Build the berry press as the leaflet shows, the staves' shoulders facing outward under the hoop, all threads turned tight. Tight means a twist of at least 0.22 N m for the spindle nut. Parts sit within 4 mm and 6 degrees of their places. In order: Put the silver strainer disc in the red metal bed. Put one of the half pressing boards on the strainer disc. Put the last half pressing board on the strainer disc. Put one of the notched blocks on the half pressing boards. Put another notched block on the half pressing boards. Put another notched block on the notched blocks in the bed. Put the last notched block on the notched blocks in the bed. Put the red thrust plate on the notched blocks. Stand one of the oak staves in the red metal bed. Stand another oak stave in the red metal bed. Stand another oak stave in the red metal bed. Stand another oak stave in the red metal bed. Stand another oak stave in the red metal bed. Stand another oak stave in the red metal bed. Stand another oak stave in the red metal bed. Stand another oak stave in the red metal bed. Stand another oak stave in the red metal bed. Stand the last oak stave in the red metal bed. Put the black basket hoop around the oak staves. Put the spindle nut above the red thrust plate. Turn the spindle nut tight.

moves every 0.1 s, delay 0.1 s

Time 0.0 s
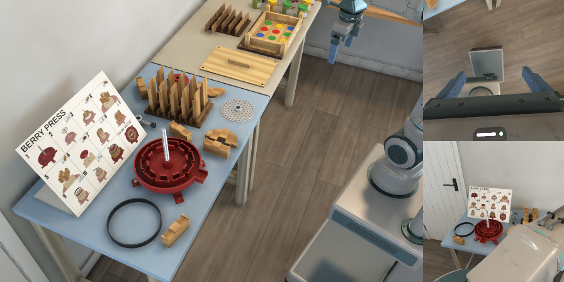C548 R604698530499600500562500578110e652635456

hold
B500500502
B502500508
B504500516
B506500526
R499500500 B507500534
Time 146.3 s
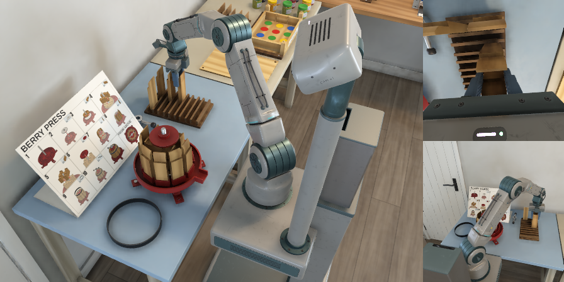C548 R465759569500600500536500593039e513663505

R502463492500508500500
R504457483501516500500
R509461467501527499500
R514470452501536499500
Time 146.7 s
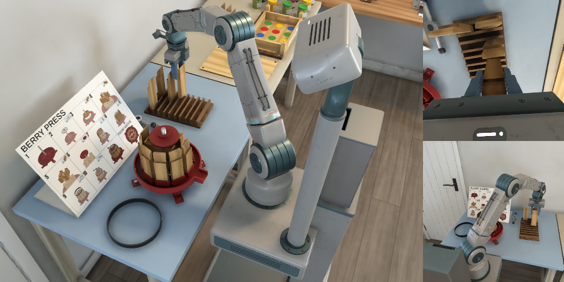C548 R466746566500600501546499589039e515657499

R516479444501543498500
R516484443501545498500
R516488443500547498500
R516490443500547498500
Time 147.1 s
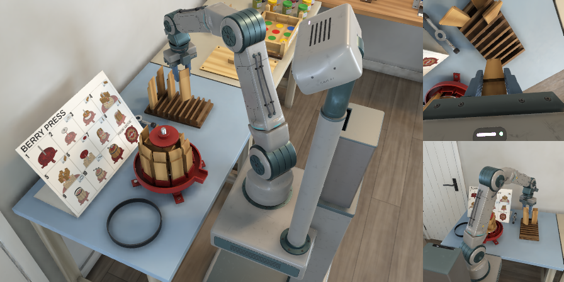C548 R472736545502600502586497551039e521645479

R516491444500548498500
R516492444499548498500
R515493444499548498500
R515493443499548498500
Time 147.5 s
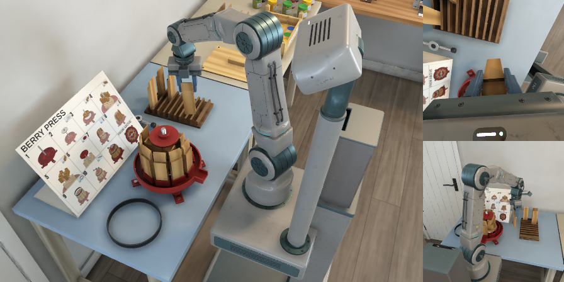C548 R478732522505600500599495486039e529638463

R514493441499548498500
R513494441498547499500
R511495443498542499500
R506498448498537499500
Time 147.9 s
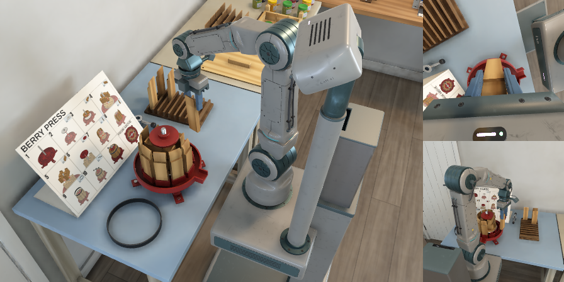C548 R485730498505600495569493428039e542635449

R496506461498531499500
R488515475498525499500
R487520489499518500500
R492518496500511500500
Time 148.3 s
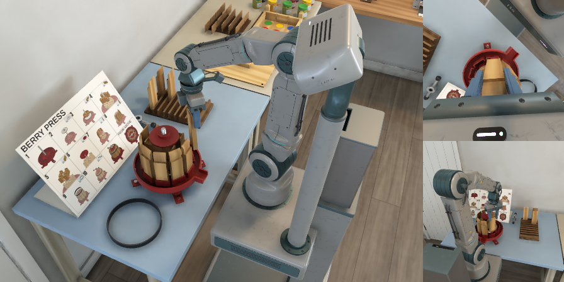C548 R484732482503600491530490405039e548636443

R497511499500506500500
hold
hold
hold
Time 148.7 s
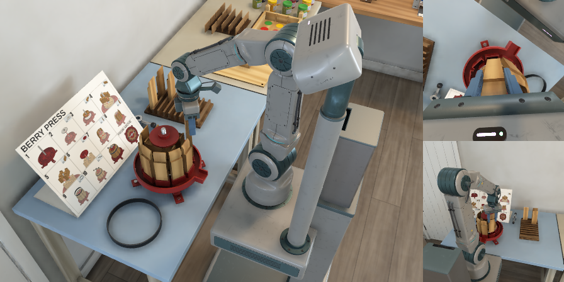C548 R482737481502599490520490402039e545635445

R500506501500500501500
R500511500
R500513500
R500510500
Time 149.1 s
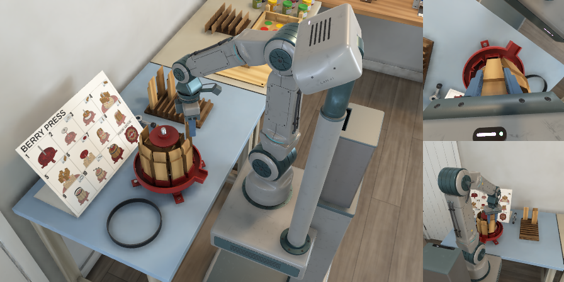C548 R482739481501599490520490402039e544635445

R500507501
R500504501
R499502502
R499501502
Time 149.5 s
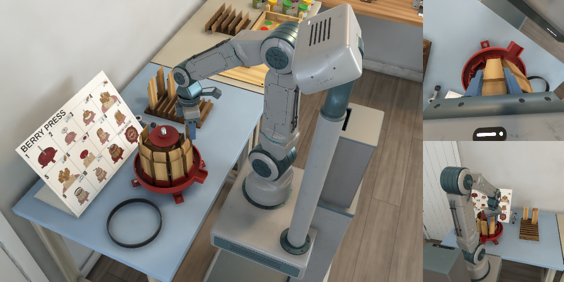C548 R482743481501600490520490402039e542635447

R500503499503500501500
R501505495507500502500
R502509493508500502500
R501511494506500501500
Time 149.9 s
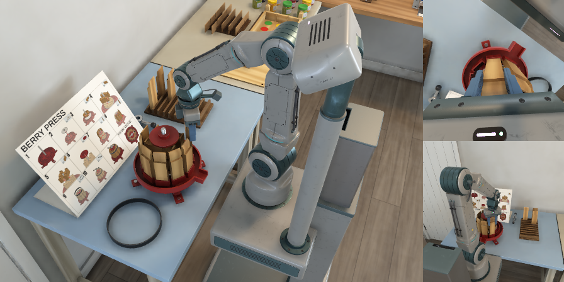C548 R482744480500600494520494402039e543635446

R501513497503500500500
R501511498
R501507499
hold
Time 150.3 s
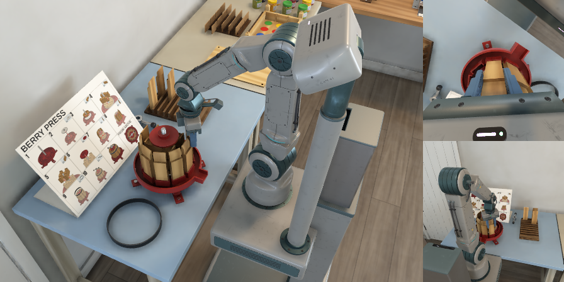C548 R482749479499600500520501402039e543635445

hold
R500500500
R500500500500500500510
R500500500500500500505
hold
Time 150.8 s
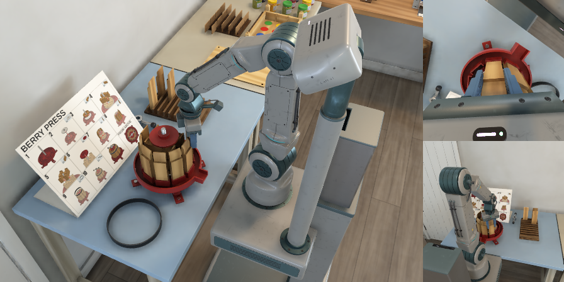C548 R482750479499600501520501402040e543635446

hold
R501498500
R505490501
R509482504
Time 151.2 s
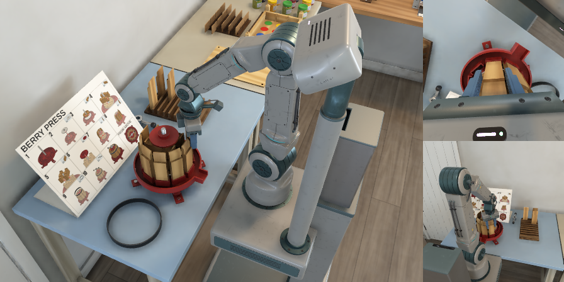C548 R483749479499600501520501402044e543635446

R508480516500502500500
R503483529500504500500
R496489546500506500500
R491493558500508500503
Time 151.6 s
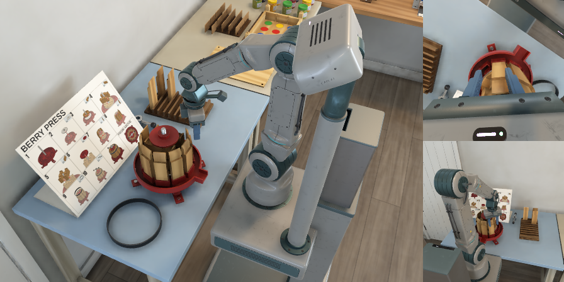C548 R485742484499600501517501402044e547635443

R487496564500510499500
R484498565500511499500
R480499564500512500500
R475499562501512501503e468512544
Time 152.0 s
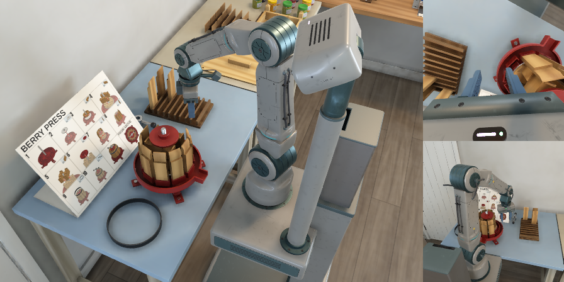C548 R480740509500600500504500400047e534636456

R468499558501512500500
R463499555501513500500
R456500551500512500500
R452500547500512501503
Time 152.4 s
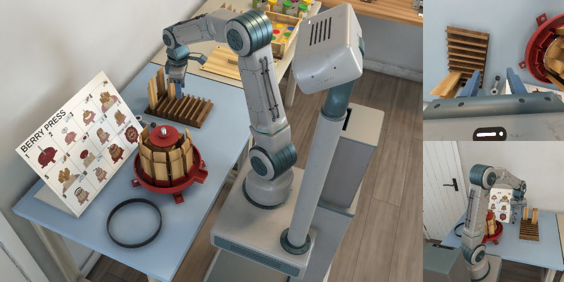C548 R468739533500600500487500401050e520643474

R449500543501511501500
R449500540501510500500
R453502535501508500500
R461505530501507501500
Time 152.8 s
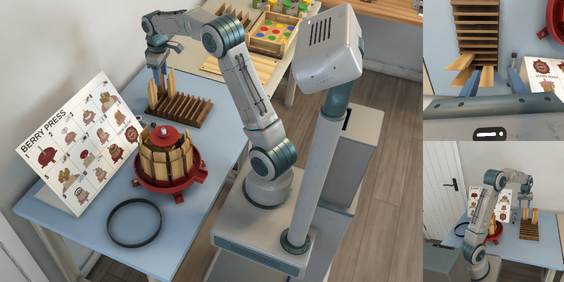C548 R448739551500600500471500404053e504655489

R474509519501505501500
R485511509
R494508503e498507507
hold
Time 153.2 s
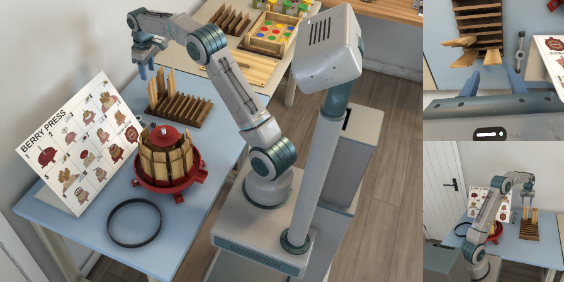C548 R436742560500600500465500406053e495666496

hold
hold
hold
hold
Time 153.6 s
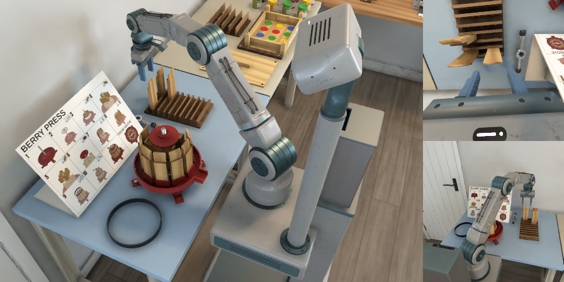C548 R436743560499600501465501406053e495667497

R500510500
R500520500
R500528500
R500528500
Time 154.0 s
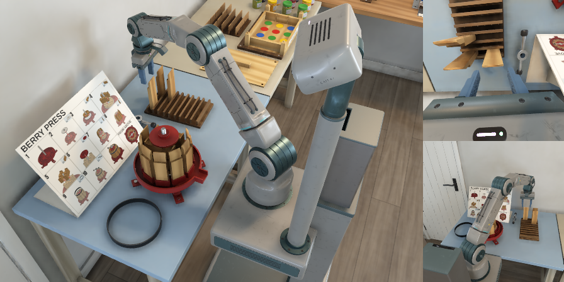C548 R436748560499600501465500406053e495668498

R500525500
R500520500
R500512500
R500505500500500500460
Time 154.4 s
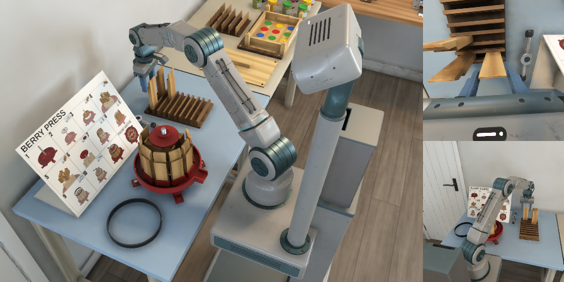C548 R436758560499600501465500406053e493670499

R500502500500500500460
R500501500500500500460
R500500500500500500490
R500499500500500500490
R500489500500500500490
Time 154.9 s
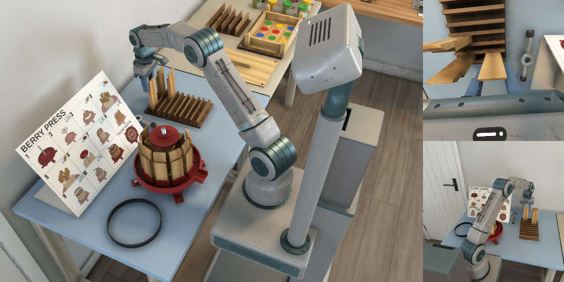C548 R436758560499600501465500406039e493671499

R501476499500498500500
R503464496500488500500
R507460491500476500500
R512464482501462500500
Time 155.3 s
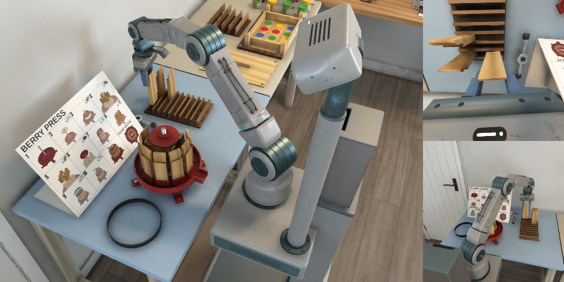C548 R436748559499600501475501403039e494668498

R518473474501453500500
R520481470501448500500e532471484
R520486470501447500500
R520489470501447500500
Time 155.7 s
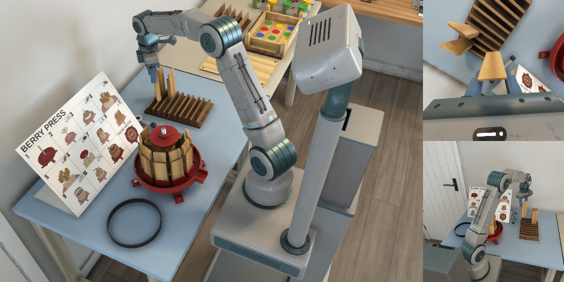C548 R443738549498600502540503408039e505657491

R519490470500447501500
R519491471500446501500
R518493472500446501500
R518494472501446501500
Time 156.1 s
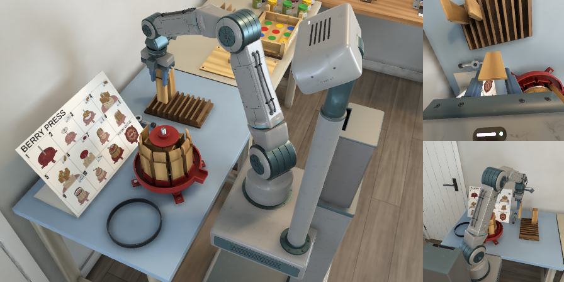C548 R452734537495600502592505460039e517648484

R518494472500446501500
R519494472500446501500
R518494471499446501500
R518494471499446501500e518491483
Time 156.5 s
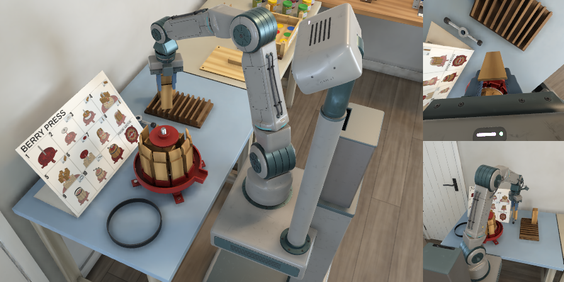C548 R459732526494600498594507534039e526642477

R518495471499446500500e517492482
R519495471499446500500
R519495470499446500500
R519495469499446501500
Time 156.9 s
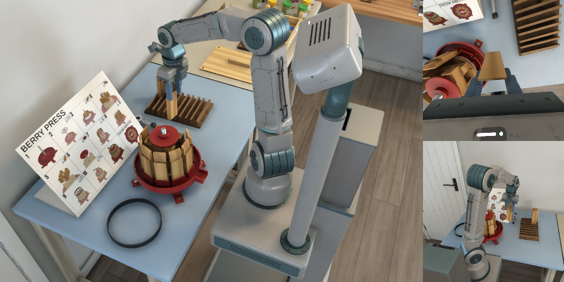C548 R467730514496600494544507589039e533639469

R520496468499446500500
R518498465499446500500
R515501465499448500500
R506509470498453499500
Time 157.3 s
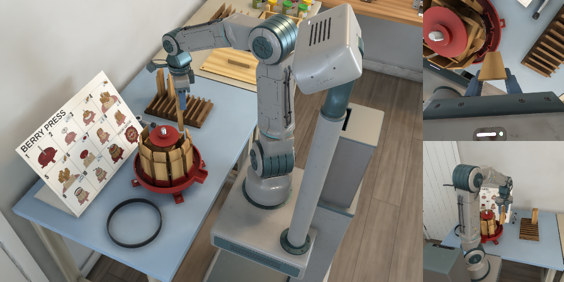C548 R474729500502600492471508595039e536636457

R497516478499461499500
R493519489499472499500
R496516495500483500500
R499509498500492500500
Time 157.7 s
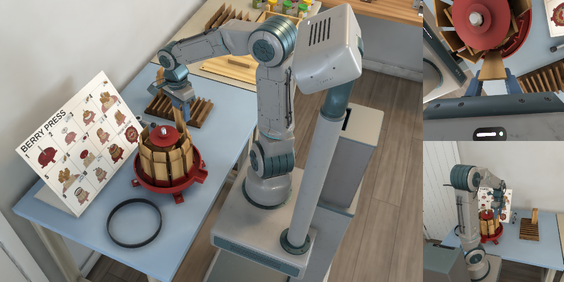C548 R474735492507599493429510570039e536636454

hold
R500500500
hold
R500501501
R500506501
R500511501
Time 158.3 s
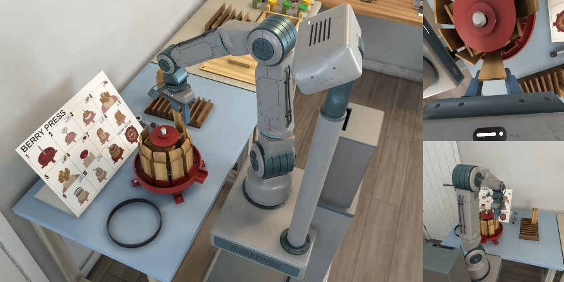C548 R474737492507600494426510567039e535636456

R500513500500499500500
R500510500
R500507500
R500504501
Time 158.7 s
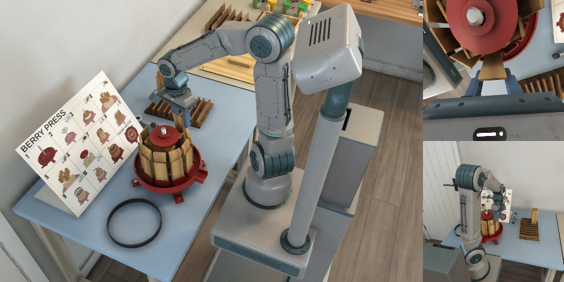C548 R474742492508599494426510566039e534637459

R499502501
R498501501500500501500
R500503499502500503500
R503505497505500505500
